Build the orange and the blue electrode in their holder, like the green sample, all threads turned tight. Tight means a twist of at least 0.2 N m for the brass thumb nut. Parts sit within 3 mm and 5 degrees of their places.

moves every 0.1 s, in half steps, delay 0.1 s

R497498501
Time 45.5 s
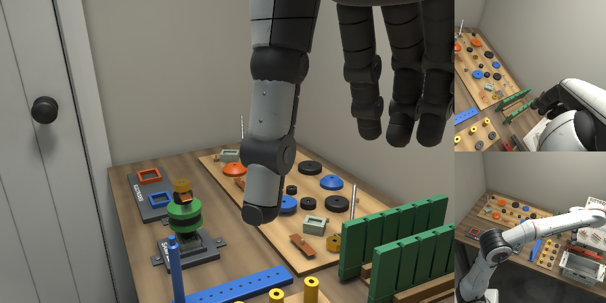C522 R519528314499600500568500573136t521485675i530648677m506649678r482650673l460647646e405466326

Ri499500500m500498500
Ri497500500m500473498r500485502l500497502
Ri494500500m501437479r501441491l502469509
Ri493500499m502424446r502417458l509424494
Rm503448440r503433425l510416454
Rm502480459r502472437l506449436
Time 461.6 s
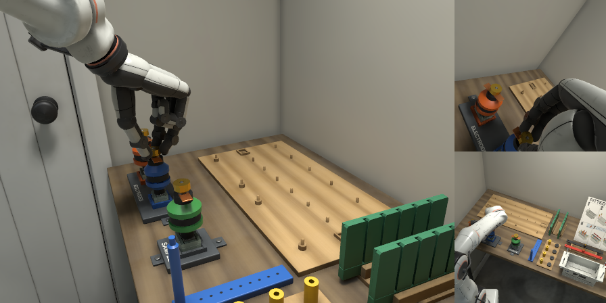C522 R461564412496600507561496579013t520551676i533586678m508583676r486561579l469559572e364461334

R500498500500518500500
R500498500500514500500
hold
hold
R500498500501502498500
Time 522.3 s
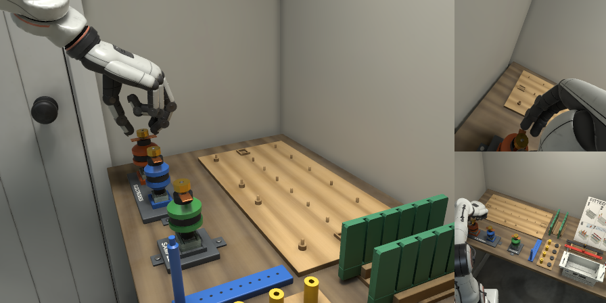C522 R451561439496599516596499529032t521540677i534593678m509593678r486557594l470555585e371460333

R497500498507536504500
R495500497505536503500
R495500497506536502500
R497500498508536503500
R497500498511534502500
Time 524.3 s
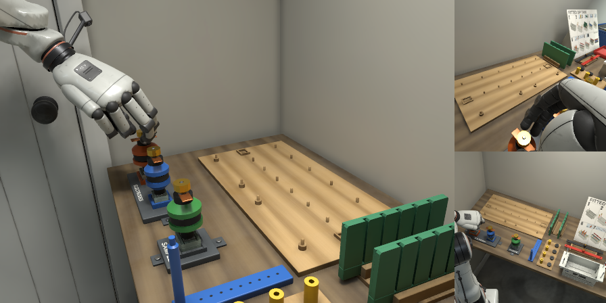C522 R449564439521590537581505442032t521540677i534593678m509593678r486557594l470555585e376460343

R502510497
R499510497500504500500
R501508498
R501506498
hold
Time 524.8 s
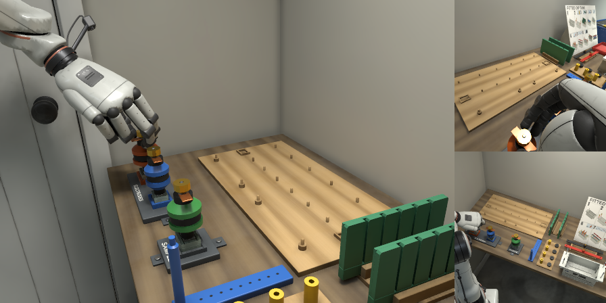C522 R449567439521590537580506440032t521540677i534593678m509593678r486557594l470555585e376460344

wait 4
R501500498
hold
hold
hold
R501500498500492500500
R502498497500484500500
R502498497500482500500
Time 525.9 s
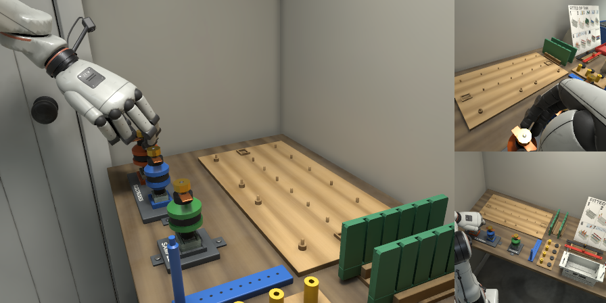C522 R449567439520590538581506442032t521540677i534593678m509593678r486557594l470555585e376460344

R504496498500482500500
R504498498496482502500
R504496498493484503500
R503496499492484502500
R503498499493482500500
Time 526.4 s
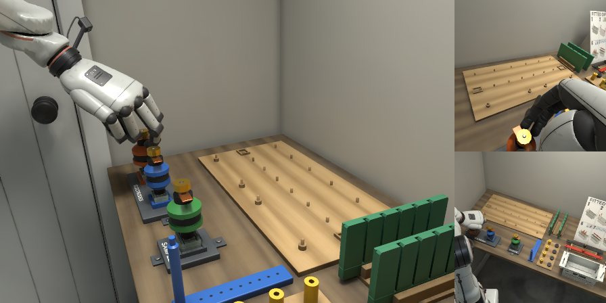C522 R450567438511592537590506457032t522539677i534593678m509593678r486557594l470555585e375460340

R504498501493482500500
R503498499492482502500
R502498501492482502500
R503498499494484501500t498501500
R503500499497490501500
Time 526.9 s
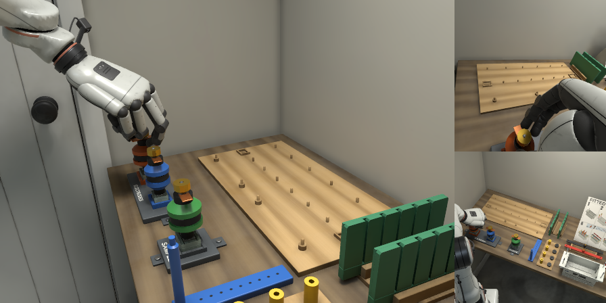C522 R450567438505595532596505471033t523539677i534594678m509593678r486557594l470555585e374460339

R500500500t497502499
Rt497503499
Rt497504499i500499500
hold
R501502498500496500500t497504499
R503502499498494499500i500498500
R502504501496490499500t496504499
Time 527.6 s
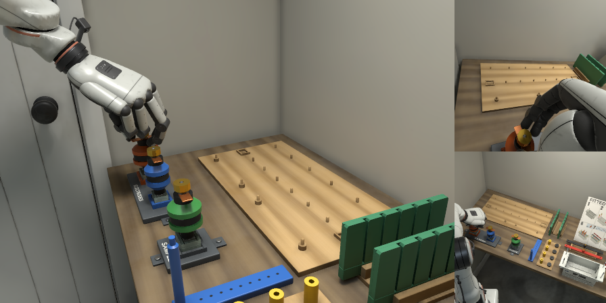C522 R450567438504595531597504475033t522539677i534594678m509593678r486557594l470555585e374460338

R502504501493484500500
R503504499492480502500
R503504499491480499500t496505499
R503504502494480498500i500497500
R502504501496480499500t494506498i500497499
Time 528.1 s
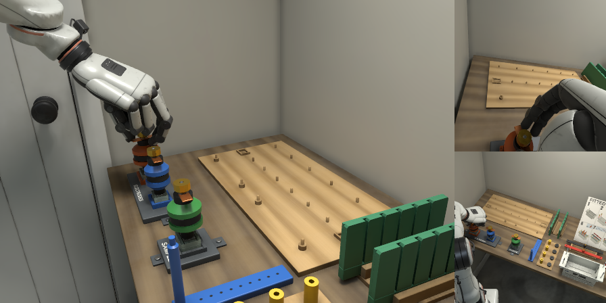C522 R451566438500597525599503488035t523538677i533594678m509593678r486557594l470555585e374460338

R503506499496480499500t494507498
R503506499496480499500t494507498
R503506499496480499500i501497500
R501506498496480499500t495506499i501498500m500499500
R501508498497484501500t498509498i500497499m500497499r500500498l501500498
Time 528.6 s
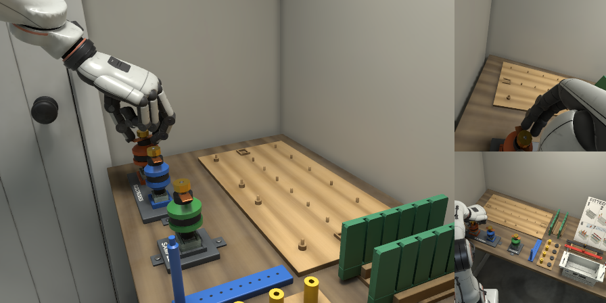C522 R451566439497598522600502505034t523538677i533594678m509593678r486557594l470555585e373460337

R501510498497488501500t499509498i500497499m500496499r500500496l501500496
R501512498497490501500t499509498i500497500m500496499r500500496
R499512497497492501500t498509498i500496499r500500496l501501496
R499512497497494501500t498509498m500498499r500500496l501501496
R501512498497494501500t497505499i500497499m500500499r500500496
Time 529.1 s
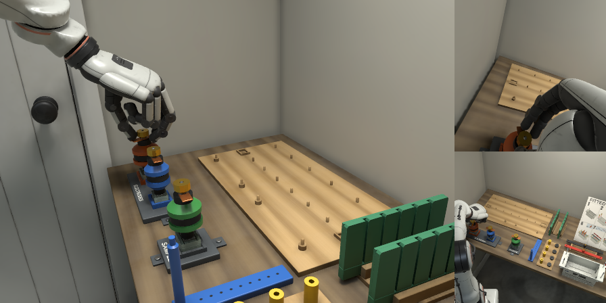C522 R451565439496598520599502515027t525543676i534593678m509589677r486557589l470556580e373460336

Rt497503500i500497500m500501501r500501496l500501497
Rt497502500i500498500m500502501r500501497l500501497
Rt497501500m500502501r499502498l500501498
Rt497500500i500499500r499502500l500500501
Rm500501500r499501502l500500502
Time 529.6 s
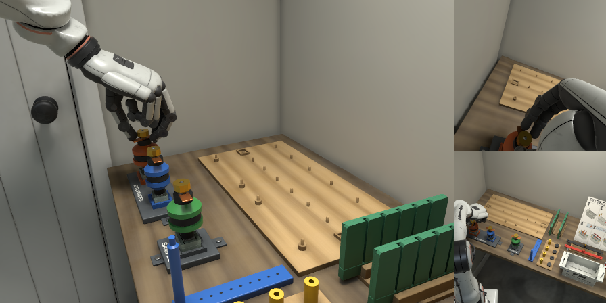C522 R451565439495598519598502517028t525542676i534593678m509590677r486558583l470558575e373460336

R499508497t496499500i500500501m500501500r500500503l501499503
R499504497r500499503l501499503
R499500497500502500500r500499503l501499503
R498496496500508500500t497499500m500501500r500500503
R499494494503520502500i500500499l500500502
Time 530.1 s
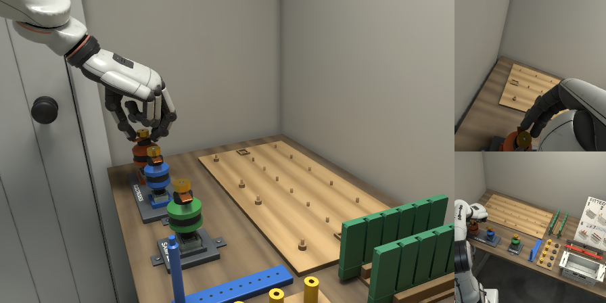C522 R451565439495598519599502516029t523542676i533593679m509591677r486558588l470556580e373460336

R498496496506528502500r500500502
R497498498506532502500
R497500498506534502500t500499500m500501500r500500503l500500503
R498502496511532502500r500500503
R496502495513530502500
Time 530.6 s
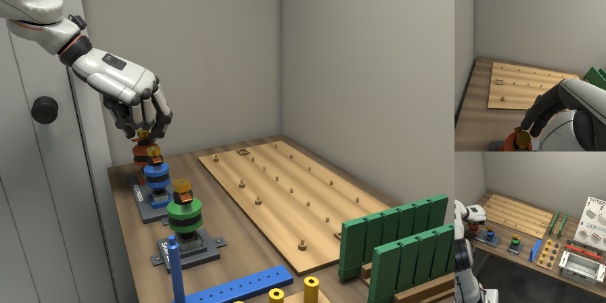C522 R451564438500597526599503488031t522540676i533593678m509592677r486558592l469556583e373460337

R495502497512528500500r500499501l501499501
R495504497510526499500
R498504496506516499500
hold
hold
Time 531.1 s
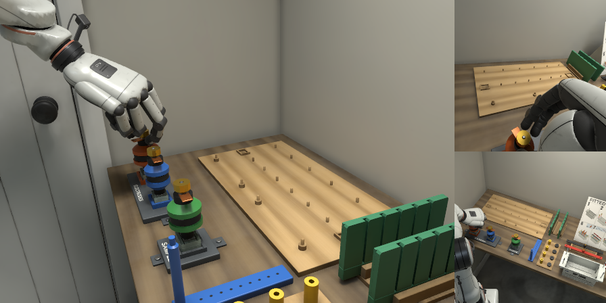C522 R450565438507594534595505468032t522540676i533593678m509593677r486557594l470555585e374460338

hold
R500504500499506502500
R499508502499514502500
R499512502499512502500
R500510500500506500500
R499508497
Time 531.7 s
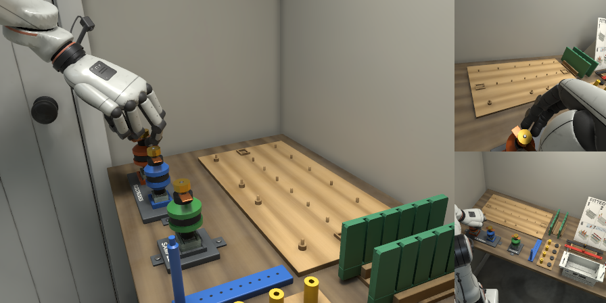C522 R450567438509594533592505461032t522540676i533593678m509593677r486557594l470555585e375460341

R499508497
hold
hold
hold
R500500500497492501500m500501501
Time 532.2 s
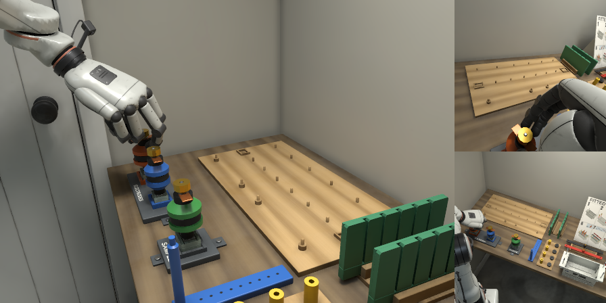C522 R450568438509594533592505460032t522540676i533593678m509593677r486557594l470555585e376460342

R503498499494484501500
R503498499493484503500
R503498499493484503500
R503498499493482500500
R503498499494482498500
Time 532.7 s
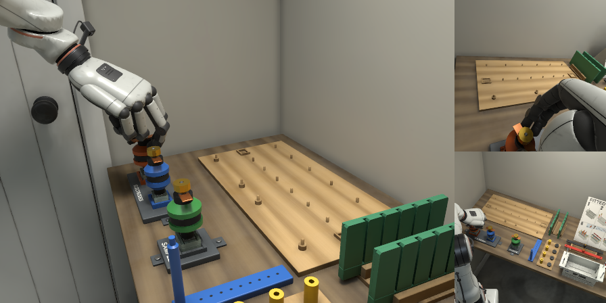C522 R450568438503596528596505473032t522540676i533593678m509594678r486557594l470555585e376460341

R502498501494484498500t499500500
R502496501493484500500i500499501m500499500
R503496499493482500500
R503498499494482498500t499502500
R503498499494482498500t498503500
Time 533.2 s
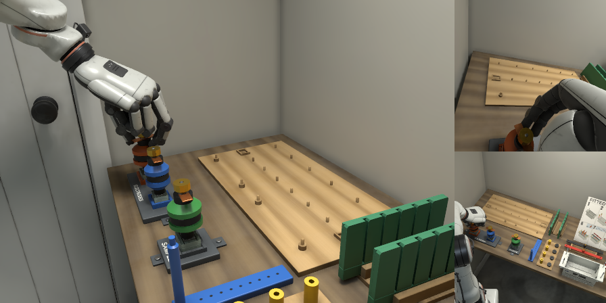C522 R451568438500598521599503489035t523538677i533594679m509593678r486557594l470555585e375460340

R502498501494484498500
R502498501496482499500i501497499
R500498500496482499500t496505499
R500496500494482498500t496506499
R502496501495482497500t495506498i500495498
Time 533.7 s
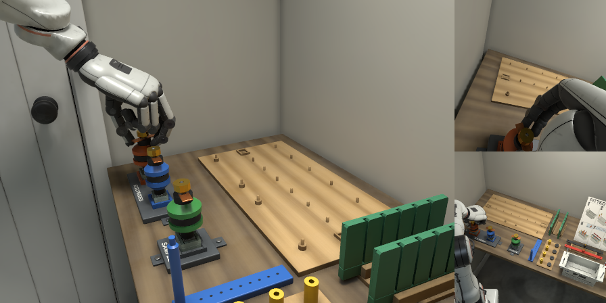C522 R451568438497599515600502504036t524537678i534596679m509593678r486557594l470555585e375460340

R500498500497488498500t494507498i500494498
Rt494507498i500494498
R501496498
R501496498t494508498i500493498
Rt493508498
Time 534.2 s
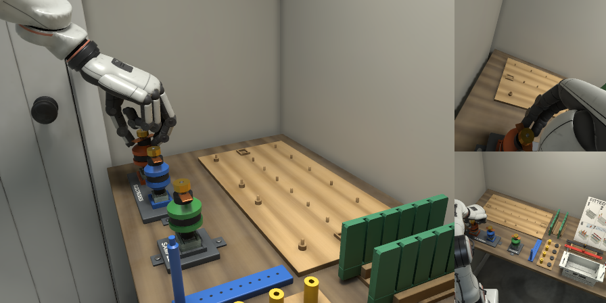C522 R451568439498599513600501510035t523537677i534595678m509593678r486557594l470555585e375460340

R499494497t493509498i500493499
R499492497500496500500i500492499
R500494500498488499500t494509498
R502494501495480497500t494509497
R500494500493476496500i499492498
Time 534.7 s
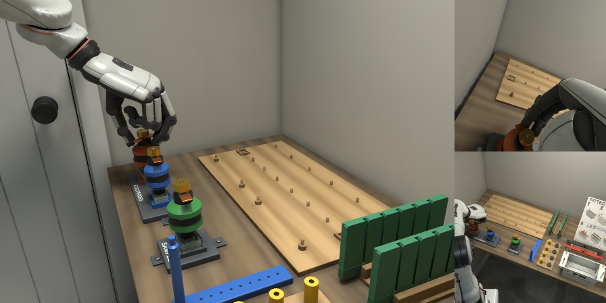C522 R451568439498599512599501513034t521538677i534595679m509593678r486557594l470555585e375460340

R500494500493474496500t496510498i499492498
R501496498497474498500t497509498i499492498
R504498498498476499500
R504498498500476500500
R501498498502474501500t496510497i499491497
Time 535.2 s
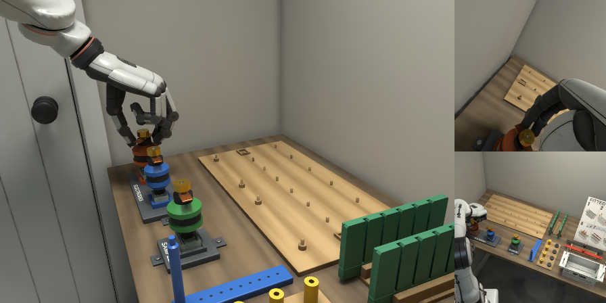C522 R452567439498600506593500536033t520539677i534594678m509593678r486557594l470555585e374460339

R501498498502474501500t497510497
R501498498501476498500
R501496498501476498500
R501498498500476500500
R503498499t498508498i500494499
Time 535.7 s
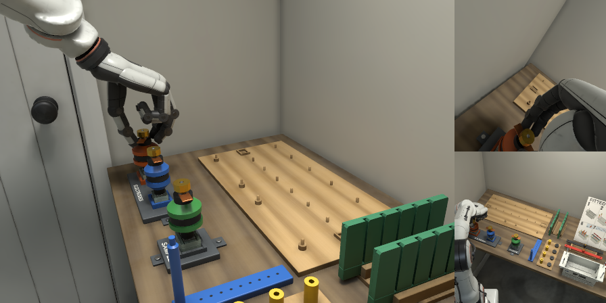C522 R452567439497600506583499555030t520541676i533591677m509593678r486557594l470555585e373460337

R501498498502494501500
R499498497502498501500i500495499
Rt499508499i499495499
Rt499507499
R500498500500498500500
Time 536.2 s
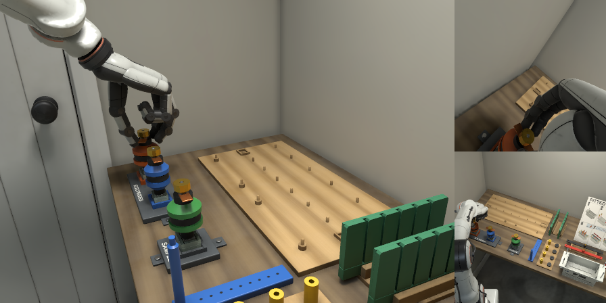C522 R452567439496600506581500559030t520541676i534592678m509593678r486557594l470555585e373460337

R500498500500490500500i499495499
R500498500500480500500
R500498500500478500500t499506499i500495499
R500500500500478500500i500495499
R500500500500476500500t499505499
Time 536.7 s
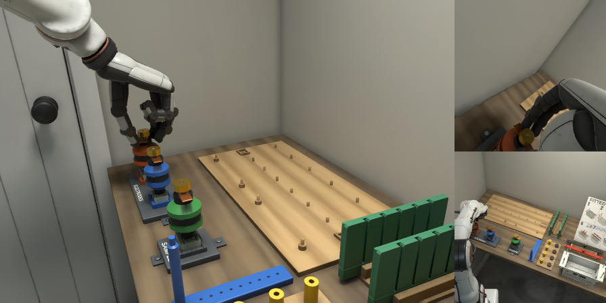C522 R452567439496600505573500568029t521542677i533592678m509593678r486557594l470555585e373460338

R500498500500476500500t499504499i500496499
R500498500500478500500i500496499
R500498500502476501500
R500498500502476501500
R500498500501478498500i500496499
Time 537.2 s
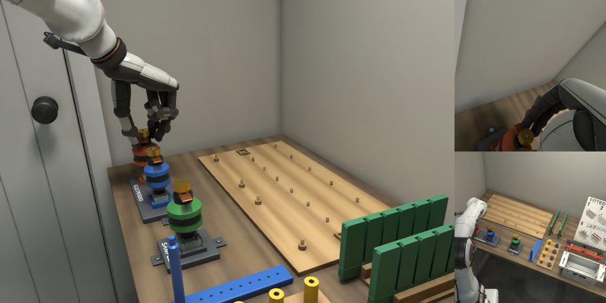C522 R452567439495600504558500581031t522541677i533593678m509593678r486557594l470555585e375460339

R500498500501486498500t497504499
Rt498503499i500498499
Rt499501499
Rt500500499i500500499
Rt500498500i500502500m500502500
R501500498500506500500t500497500i500503500
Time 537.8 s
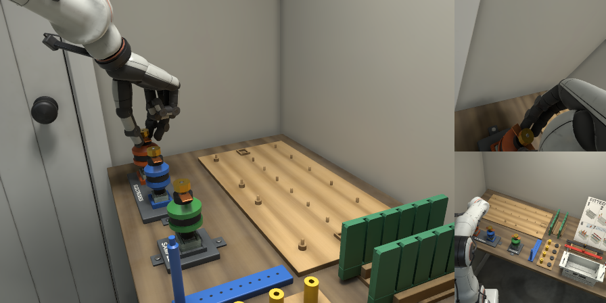C522 R452567440495600504550499587027t520543676i534590677m509593678r486557594l470555585e376460340

R499500497500510500500t501497501i500503501
R499498497500510500500t501497501i500502501
R498496499500510500500t501498501
R498494499t501499500i500501500
R499488497500502500500
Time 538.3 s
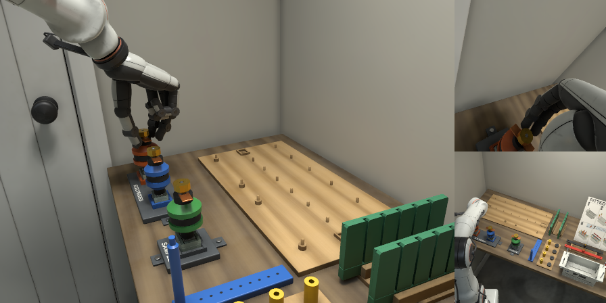C522 R452567440495600505556499583035t521538677i534594678m509595678r486557594l470555585e375460339

R499484497503502499500
R498482496504500498500
R492486497502500497500
R488492500501500498500
hold
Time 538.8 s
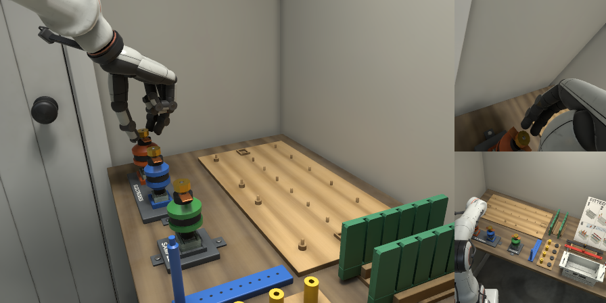C522 R451563439496600507557497582035t521538676i534595678m509595678r486557594l470555585e373460337

hold
R500498500
hold
R499498497500498500500m500499499
R501500498500488500500t500505499i500498500m500497499r500500499l500500499
R501500498500474500500t500501500i500499500m500499500r500501500l501500500
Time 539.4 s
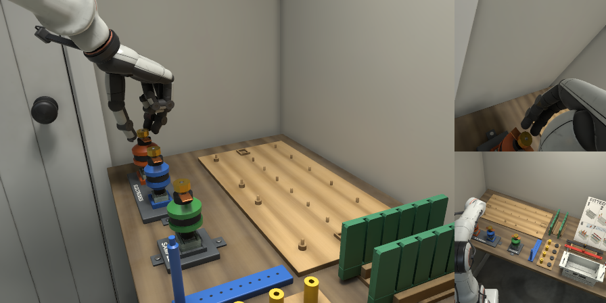C522 R450563440496600507557497582035t521538676i534595678m509595678r486557594l470555585e372460336

R503500499500468500500t501506499i500497499m500497499r500500499l500500499
R501500498500468500500t500498500i500500501m500501500r500500501l500500501
R503500499502468501500t500498501i500501501
R503502499502472501500i500501500
R503500499500482500500
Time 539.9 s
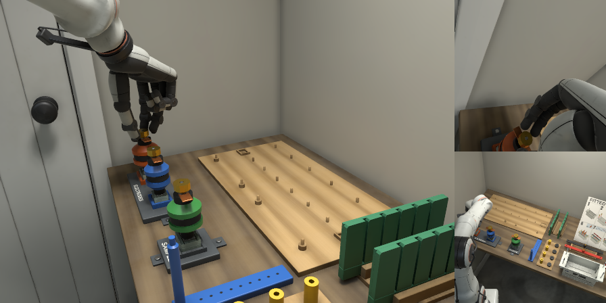C522 R450563440495600505532497595032t521540676i534594679m509593677r486557594l470555585e376460341

hold
hold
hold
Rt500506499i500496500m500495500
Ri500490500m500490500
Rt500505500m500496500
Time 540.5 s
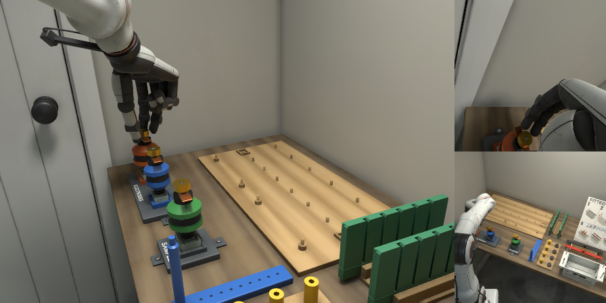C522 R451564440494600505525497597031t521540677i534593678m509593678r486557594l470555585e378460342

Rt500503500i500501500m500495500
Rt500498500i499500500m499500500
Rt501512496i499492498m499493498r500500498l501501498
Rt502522493i498486496m499489495r500500496l501501496
Rt502524492i498487496m500489495r500500496
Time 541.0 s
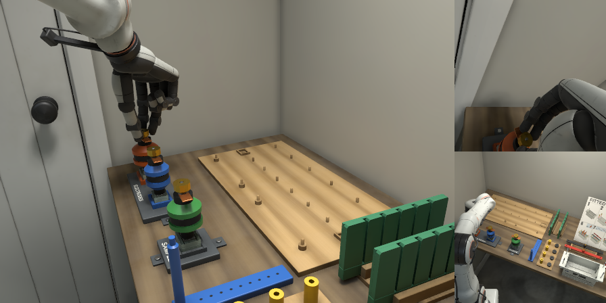C522 R451564440494600505525497597018t522546676i533586678m508585677r486557594l470555585e378460342

R499498497500508500500t503528490i497485494m500488494r500500496l501501496
R498498496502524501500t503532487i497482493m499486493r500500496l501501496
R497498498502536501500t504534486i497481493m499485493r500500496
R497498498500538500500t505538483i497479492m499483491r500501496l500501497
R497498498498536499500t507542481i496477491m499480490r499501496l500501497
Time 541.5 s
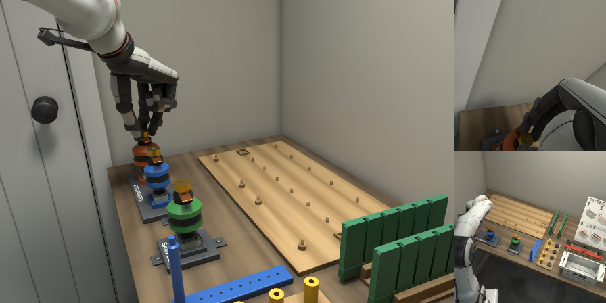C522 R451564440494600506540496592014t520548675i534585677m508583677r486557587l470557578e375460340

R497498498500534500500r499501496l500501497
R498496499501534498500t508538483m500483492r499501496l500501497
R498496499498530499500t508534485i494478491m501485493l500501497
R496496499500530500500t507530487i494480492m501487494r500502498
R497496501500530500500t506525490i495483493m500490495
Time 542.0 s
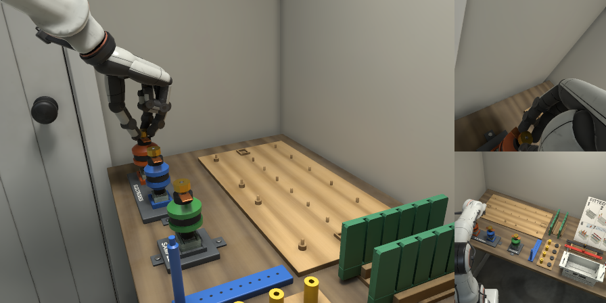C522 R450564439497600507567497575011t520550675i536585678m508581676r486558581l469559573e371460335

R498498499500532500500t506523491i496484494m500491496r500502499
R498498499500534500500t506523492i496483494m500492496r499502499
R497498501498534499500
R497498501498532499500t506525491i495482493m500490496
R498496499500522500500t507527490i495481493
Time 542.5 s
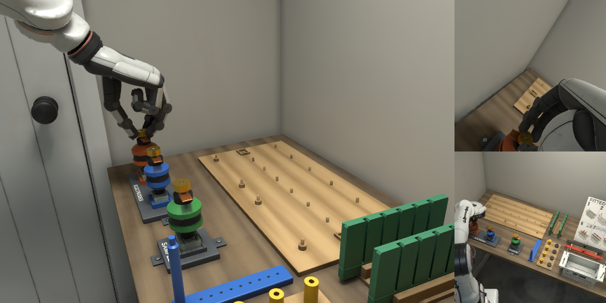C522 R450564440499600508584496554012t520550675i535585678m508582676r486561579l469559572e371460334

Rt507529489i495480492m500489495
R501498498t507527490i496481493m501490496
Rt507528489i496480492m501489495
Rt505522493i497485495m500492497
R499498497500494500500t501507498i498496499m499498499
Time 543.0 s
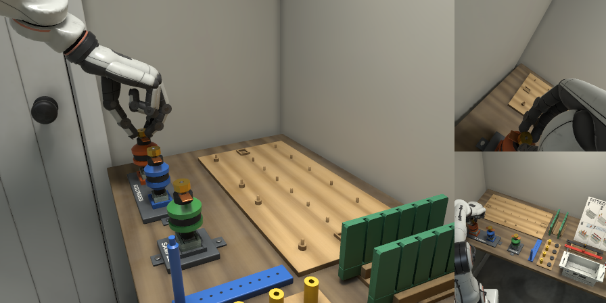C522 R450564440500600508590496543013t521549675i535586678m508581676r485561579l469559572e372460335

R499496497500488500500t499500500i499501500m499501500
R501498498500484500500t500499500i499501500m500502500
R501498498500482500500t500498500i500501500m500502500
R501496498500476500500t500498500i500501500m500502500
R501496498500470500500t500494500i500505499m500507500r500499502l500499502
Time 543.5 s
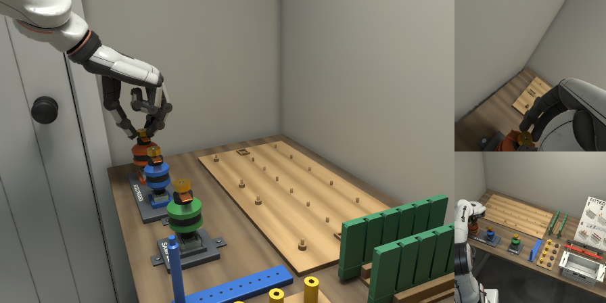C522 R450564440500600508585496553018t520547675i535589679m507584676r485561579l469559572e371460334

R502496497500470500500t501493501i499506499m501510501r500498506l500498505
R502498497500470500500t501495501i499504500m502509501r500498505l502496506
R502500497500470500500m501504501r500498508l501498507
R503500499500470500500m500500501r500500505
R503500499502470501500i500499500r500501505l500501504
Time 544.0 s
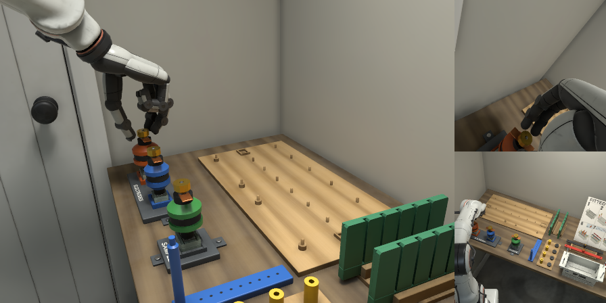C522 R450563439497600507566497575033t521540676i534594678m509595677r486558586l469556579e371460335

R501500498502466501500m500499500r500500503l501500502
R501498498500464500500l501500502
R501498498500464500500r500499502l501500502
R503500499500462500500r500499502l501499502
R503502499502462501500
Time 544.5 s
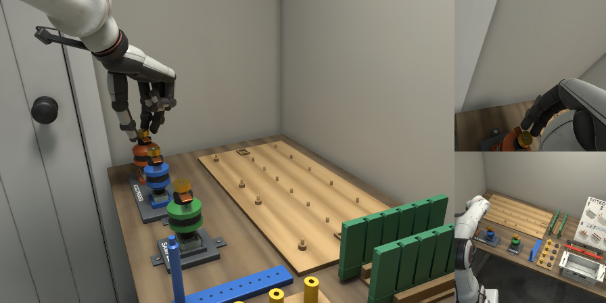C522 R450563440496600506539497592032t521540676i534593678m509593678r486558592l470556584e375460339

R501502498501464503500
R501502498499464502500
R501500498500466500500
R501500498500478500500
hold
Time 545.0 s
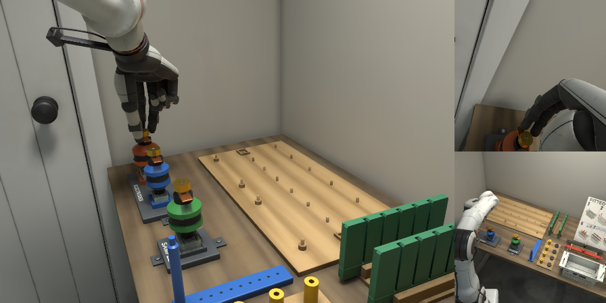C522 R451563440494600504506496600032t521540676i534593678m509593678r486557594l470555585e383461345

hold
hold
hold
R500500500500488500500
R502500501500478500500
R502500501500484500500
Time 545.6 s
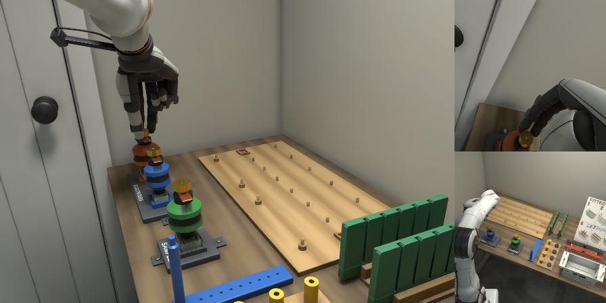C522 R451564440493600504499496600032t521540676i534593678m509593678r486557594l470555585e385461347

hold
hold
Rt500502500i500497500m500497500
Rt500504500i500495500m500495500
Ri500495500
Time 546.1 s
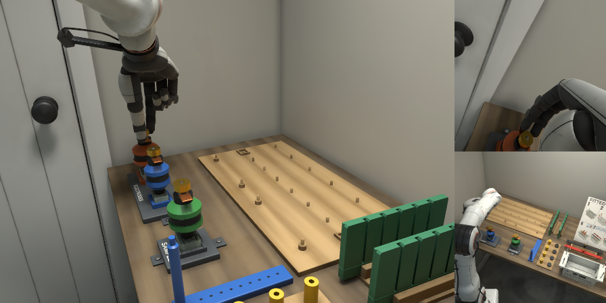C522 R451564440493600503492496600029t521541676i534592678m509592678r486557594l470555585e387461348

Rt500504500i500495500m500495500
Rt500503500
Rt500503500i500500499
Rt501508498i499495498m500497498r500500499l500501498
Rt502518494i498490497m500492496r500500496l501500496
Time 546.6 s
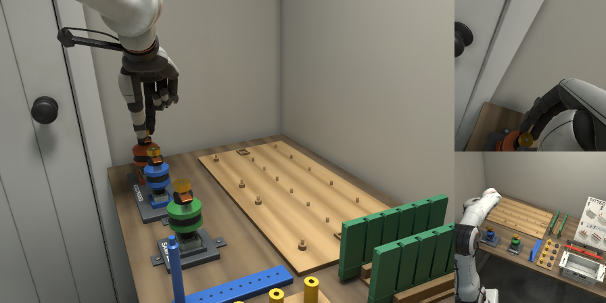C522 R451564440493600503492496600019t521546676i534587678m509586678r486557594l470555585e387461348

Rt503526490i498485495m500487494r500500496l501501496
Rt503527490i498485495r500500496l501501496
Ri497484495m499486494r500500496l501501496
Rr500501496
Rt502524491i497486495m499488495r500501496l500501497
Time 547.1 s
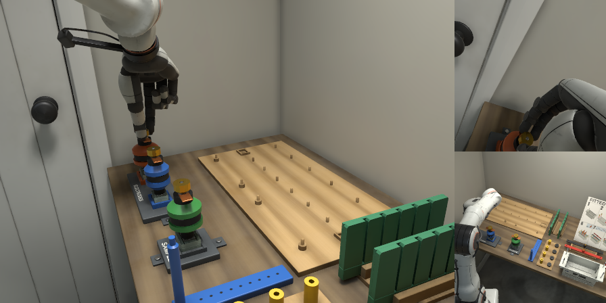C522 R451564440493600503492496600015t522549675i534585678m509584677r486557587l470556578e387461348

Rt502521493i498487496m500490496r500501496l500501497
Rt502518494i498489496m500492496r500501496l500501497
Rt503530488i497483494m499486493
Rt505544479i495476490m499479489r499502498l500501498
Rt506545478i495475490m499478489r499502498
